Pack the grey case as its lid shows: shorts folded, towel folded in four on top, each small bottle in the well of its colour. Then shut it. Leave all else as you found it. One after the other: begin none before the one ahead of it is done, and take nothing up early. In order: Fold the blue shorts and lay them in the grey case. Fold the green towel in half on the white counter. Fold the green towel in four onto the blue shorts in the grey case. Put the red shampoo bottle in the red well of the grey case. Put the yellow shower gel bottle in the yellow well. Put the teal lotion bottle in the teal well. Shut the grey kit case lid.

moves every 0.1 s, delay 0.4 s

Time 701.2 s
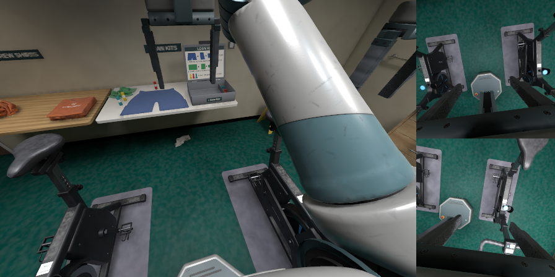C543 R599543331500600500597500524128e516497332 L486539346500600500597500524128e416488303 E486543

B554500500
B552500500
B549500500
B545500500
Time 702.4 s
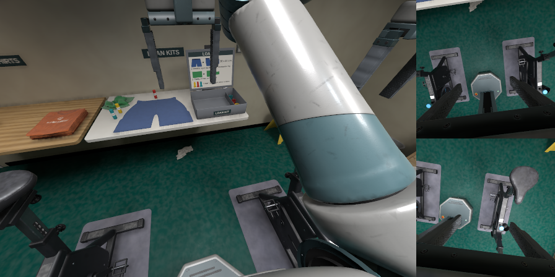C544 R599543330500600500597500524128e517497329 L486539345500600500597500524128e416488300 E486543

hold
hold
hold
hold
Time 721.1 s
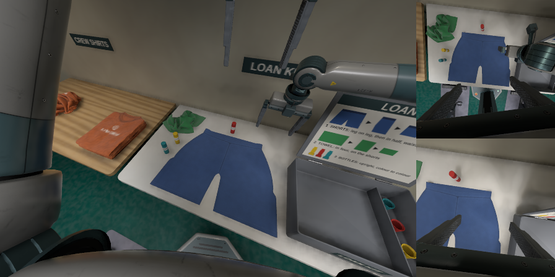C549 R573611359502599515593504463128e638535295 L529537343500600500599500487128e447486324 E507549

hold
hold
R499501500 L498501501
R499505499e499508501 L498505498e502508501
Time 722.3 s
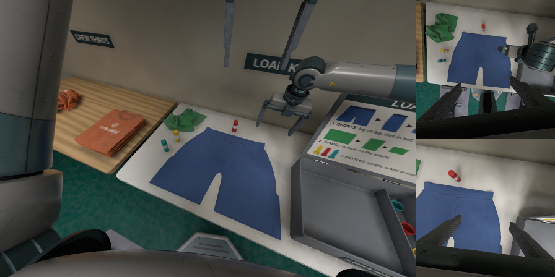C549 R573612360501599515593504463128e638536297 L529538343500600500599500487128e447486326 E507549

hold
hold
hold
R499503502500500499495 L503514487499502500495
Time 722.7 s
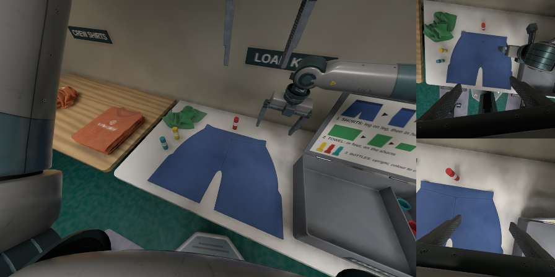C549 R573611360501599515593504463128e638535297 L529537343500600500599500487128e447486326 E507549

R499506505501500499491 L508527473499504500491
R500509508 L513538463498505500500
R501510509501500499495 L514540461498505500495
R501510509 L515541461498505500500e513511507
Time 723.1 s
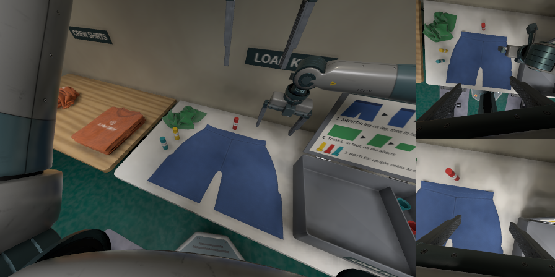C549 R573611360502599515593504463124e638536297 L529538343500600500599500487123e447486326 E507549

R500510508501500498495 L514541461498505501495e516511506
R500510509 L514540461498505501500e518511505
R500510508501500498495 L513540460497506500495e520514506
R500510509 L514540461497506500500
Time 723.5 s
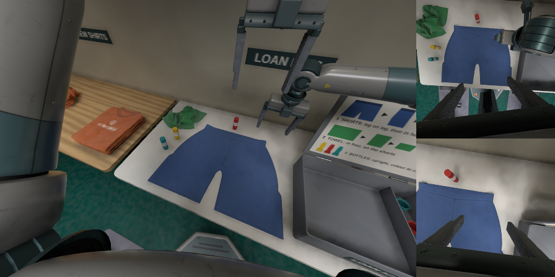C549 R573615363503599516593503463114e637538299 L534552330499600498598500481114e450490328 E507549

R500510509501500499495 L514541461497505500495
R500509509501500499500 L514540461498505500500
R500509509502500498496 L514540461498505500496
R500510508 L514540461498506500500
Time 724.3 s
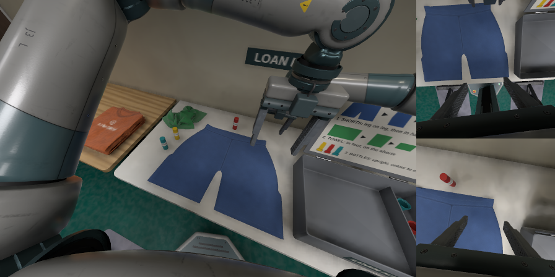C549 R574622370506598518593501463095e633541303 L545580304497600493595501469095e466498331 E507549

R501514508502500499495 L513545475498502500495
R501515509 L513546481
R501515510502500499495 L513547482498500500495e528528500
R501515509 L513547483
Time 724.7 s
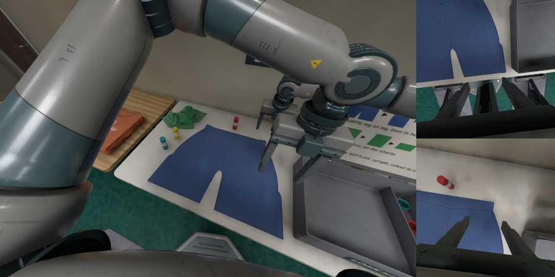C549 R575627373507598518593500463085e631543305 L550594292496600491593501463085e478504330 E507549

R502515509502500499495 L513547483499500500495
R502516508 L513547482
R502515509502500499495 L513547482499500500495
R501516509 L513547483
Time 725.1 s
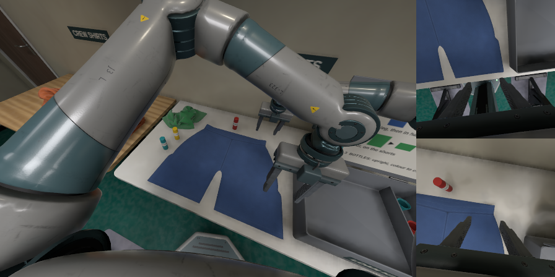C549 R575632376508598520593500463075e630547306 L555611285495599489593500463075e488514329 E507549

R501516509502500500495 L513548483499500500495e521551500
R502516509 L513547483499500500500e515573505
R502515508502500499500 L513545483e506591509
R501510506 L509531488e502570506
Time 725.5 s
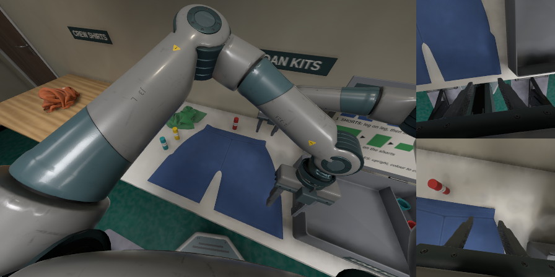C549 R576638380509597521593500463065e629550308 L560628280494599488593501463065e498525328 E507549

L504516493500499499500
hold
L499499499
hold
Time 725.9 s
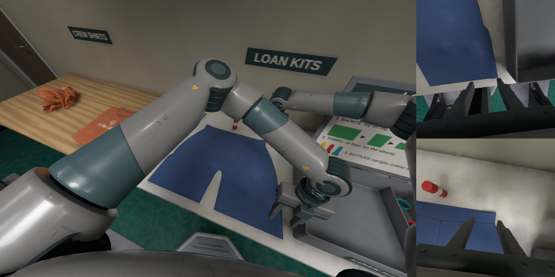C549 R577644383509597523593500463060e627553309 L564643274494599486593501463060e502550329 E507549

hold
hold
L498499499
L498498499500501500500
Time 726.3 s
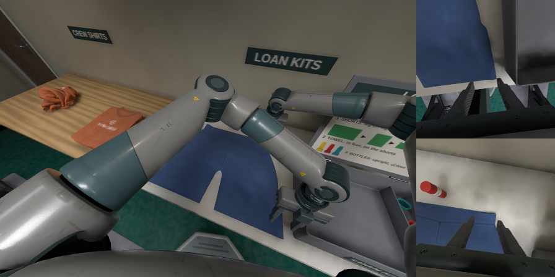C549 R577643383510597523593500463060e627553309 L564644274495599486593500463060e501552330 E507549

hold
hold
R499499500
hold
hold
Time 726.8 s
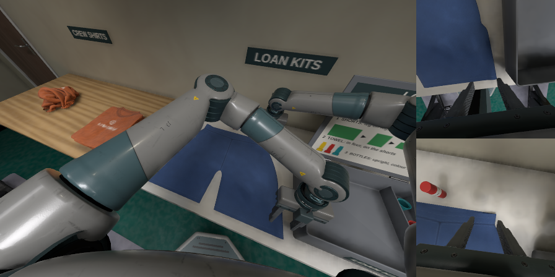C549 R577643383510597523593500463060e627553309 L564643274494599486593500463060e501552330 E507549

R500509500500500500497e497504502 L499510498501500499497e498515501
R502519502500500500495 L500520497502500499500e498529500
R503528503 L500529496e499540498
R503531503500500500497 L500531496503500499495e501542495
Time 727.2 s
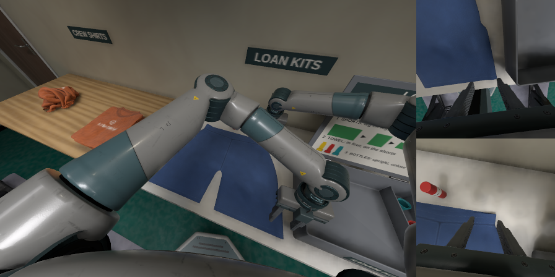C549 R577643383510597523593500463060e627553309 L564643274494599486593500463060e501552330 E507549

R504530503 L501531496503500499500e499540495
R503529503 L500529495503500499500e499537494
R502523502 L500524496e499527495
R500517500 L499518498e498519497
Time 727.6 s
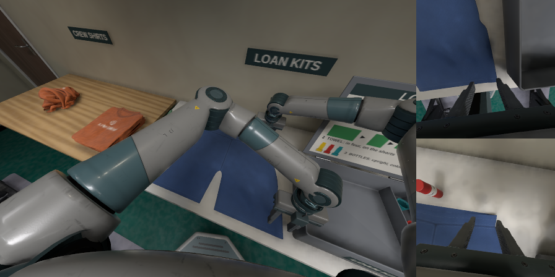C549 R578651384509597523593500463052e626556310 L565651274495599488593500463052e501560329 E507549

R500512500 L499513500
R499511499 L499511500
R499511499 L499511499e498512498
R499510499 L499511499e496517498
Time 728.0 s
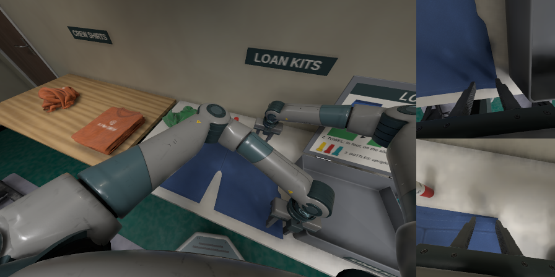C549 R579661385509597523593500463052e624563311 L565661272496599490593500462052e501574327 E507549

R499508499 L499508499e496515498
hold
hold
hold
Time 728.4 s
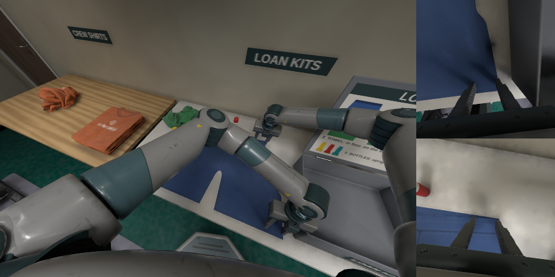C549 R580664386509597523593500463052e624565311 L565665273496599491593500463052e501577327 E507549

hold
R499506499 L499504499e496509500
R499504499500500500494 L499503499499500499494e495512500
R498503499 L498502500e494511501
R498503499500500500495 L497502500499500500490
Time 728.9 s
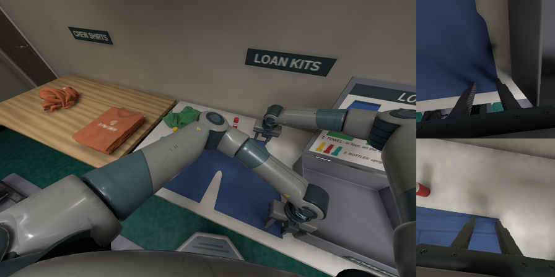C549 R580664387509597523593500463052e624565312 L565665274496600492593501463052e501579327 E507549

R497503500 L496503500
R496503500499500499494 L495503500499500500495
R495503500 L494503501
R495503500500500499495 L494503501500499500495
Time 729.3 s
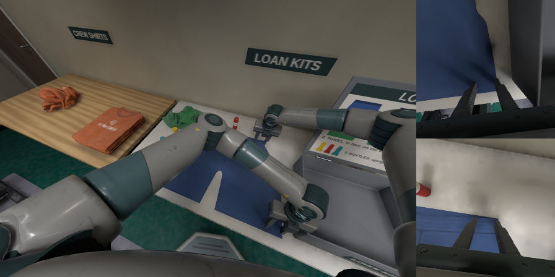C549 R579664386509597523593500463042e624565311 L565665273496600491593500462041e500581327 E507549

R495503500500500500500 L494503501500499500500
R496503500500500500495 L494503501500500500495
R495503500 L494503501
R495503501500500500495 L494503501499500500495
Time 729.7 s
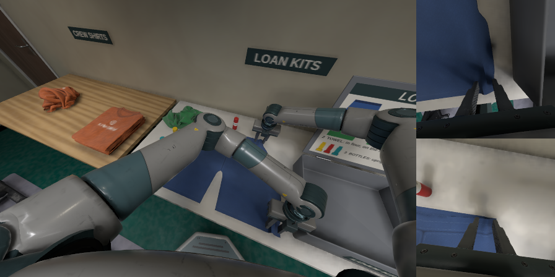C549 R578664387509597523593500463031e623565312 L564665274496600491593500462031e499581327 E507549

R495503501 L494503501
R495503501500500500494 L495503500499500500495
R495503501 L495503500
R495503501500500500495 L495503500500500500494
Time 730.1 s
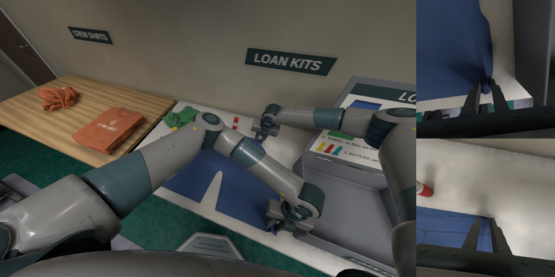C549 R577664387509597523593500463021e622565313 L563665274496600491593500462021e498581328 E507549

R495504501 L494503501
R495504501500500500497 L494503501500500500495
R495504501 L494503501
R495504501500500500497 L494503501
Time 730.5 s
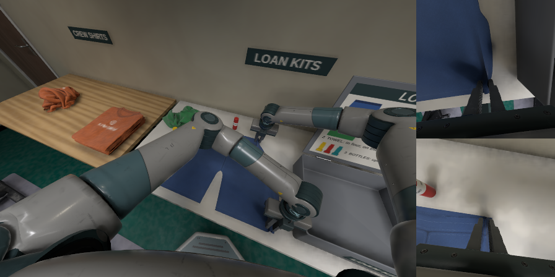C549 R576664387509597523593500463011e621565313 L562665274497600491593500463013e496581329 E507549

hold
L496503500499500501495
hold
L498503499499500501495
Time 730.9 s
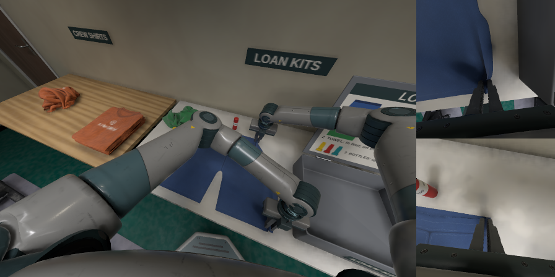C549 R575664388509597523593500463007e620565314 L560665275497600492593500462011e495581330 E507549

L498503499500499500495
hold
hold
hold
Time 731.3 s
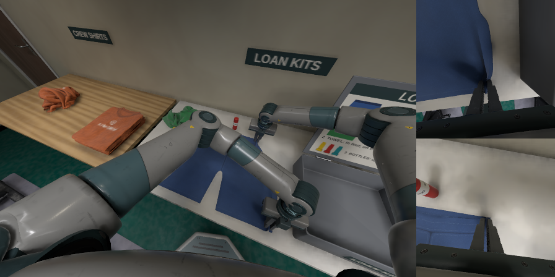C549 R574664388509597523593500463007e620565314 L560665275496600491593500462009e495581330 E507549

R496493501 L492486501498500501500
R493483503 L486469503
R490475505 L482456505497500501500
R489472504501500500490 L480453505497500501500
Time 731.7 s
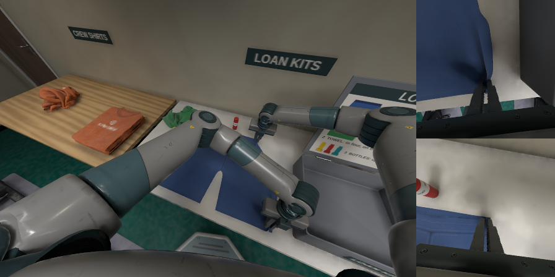C549 R574664388509597523593500463007e620565314 L560665275497600492593500463009e495581330 E507549

R488473502 L480456505
R488475503 L479459506497500502500
R487477504 L477462507
R486479505 L474463508497500502500
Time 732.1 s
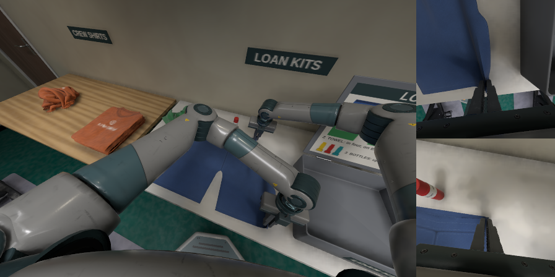C549 R572659389509597523593500463006e619563314 L556655276496599489593500463007e492576332 E507549

R484480506 L472465508
R483480505 L471467509498500501500
R483482506 L469470510498500501500
R482483506 L468472510498500501500
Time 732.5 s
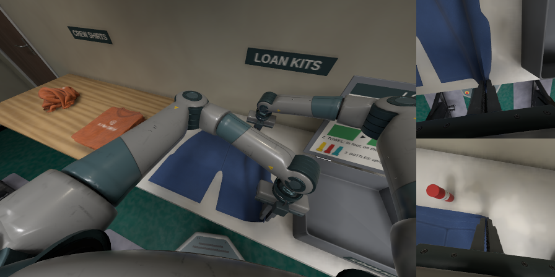C549 R568650390509597523593501463006e617558316 L548639279495599486593500463007e484566339 E507549

R482484506 L467474511498500501500
R481485506e483491510 L467476511498500501500
R481486506 L466478511498500501500
R480488506 L465480512498501502500
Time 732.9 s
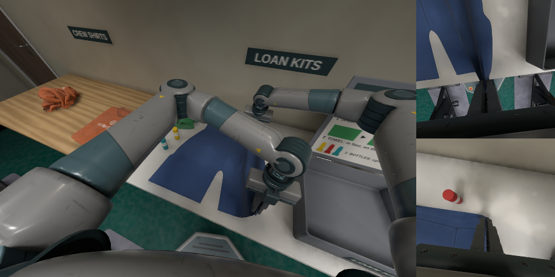C549 R562644393509597523593500463006e614555319 L538629283494599484593499463007e474559343 E507549

R480489507 L464482512
R480490507 L464484512
R481491507 L464486512499500501500
R479492506 L464488513
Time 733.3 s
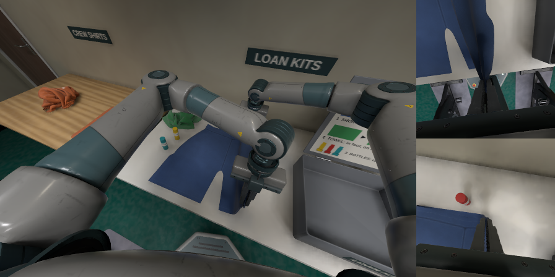C549 R556639395509597523593500463006e609552321 L527621287494598482593499463007e462555347 E507549

R480493507 L463490513
R479494507 L463492513499500501500
R480495507 L463494512
R479496507 L463496512
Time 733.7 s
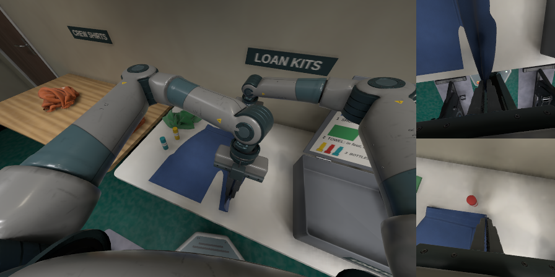C549 R550636398509597523593500463006e603551324 L515616292493598481593500462007e448552349 E507549

R480497507 L463497513e453500496
R479498507 L463499513e454500494
R480499507 L464501513e453501493
R480501506 L464503512e454503491
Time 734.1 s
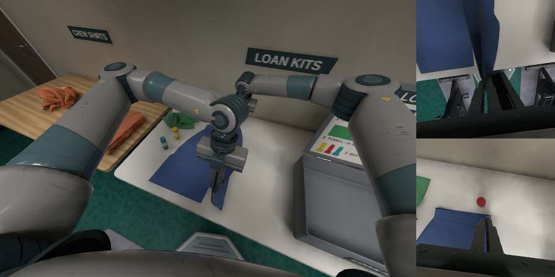C549 R543635400509597523593500463006e597551327 L503614296492598480593500463007e433552348 E507549

R480502507 L464504513501500500500e454504489
R480502507 L464506513e454505487
R480503507 L465508513
R481504506 L465510513501500500500
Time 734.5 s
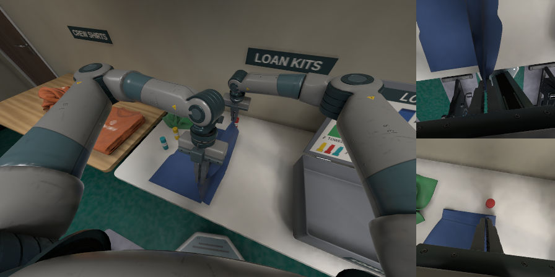C549 R537635403509597523593500463006e592551329 L492614301492598480593500462007e421552347 E507549

R481505506 L466512513
R482506506 L466514513502500500500
R482508506 L467516512
R483509506 L468518512502500500500
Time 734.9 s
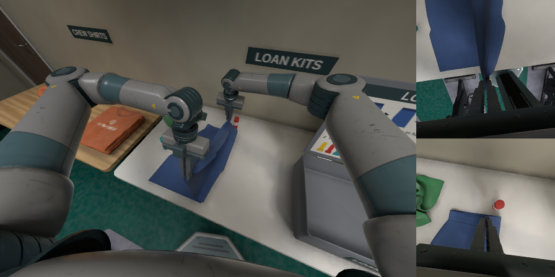C549 R530635405509597523593500463006e584552331 L480616306493598480593499462007e406552343 E507549

R483510506 L469520512502500500500e462511477
R483511506 L469522511502500500500e464511476
R484512505 L470524511502500500500e466510476
R485514505 L472527510503500500500
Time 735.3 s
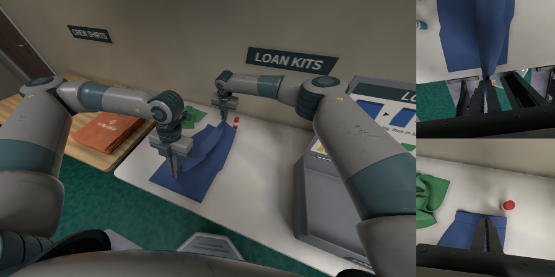C549 R523639408509597523593500463006e575555332 L467622311493598482593499462007e388557334 E507549

R486514505 L474529511
R487515505 L475530510503500499500
R487517504 L476532509
R489518504 L478534508503500499500
